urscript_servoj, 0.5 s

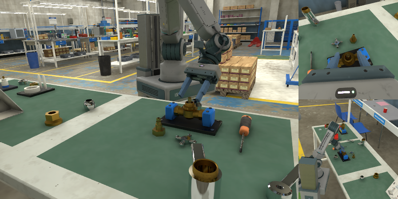R joints 54 30 47 131 -96 62 -40, 456 -251 102, 16 -73 -67, -97 -23 2, 56. Torso joints 535. Base. Camera 964 -731 325, -80 51 -32, 54 84 -4
servoj([0.9463, 0.5181, 0.8252, 2.2838, -1.6706, 1.0848, -0.7034])
rq_move(125)
set_torso([0.535])
set_base([0.000, 0.000, 0.0000])

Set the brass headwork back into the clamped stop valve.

servoj([1.2311, 0.5250, 0.9251, 2.1122, -1.3017, 0.8360, -1.3860])
set_base([0.000, 0.000, -0.0002])
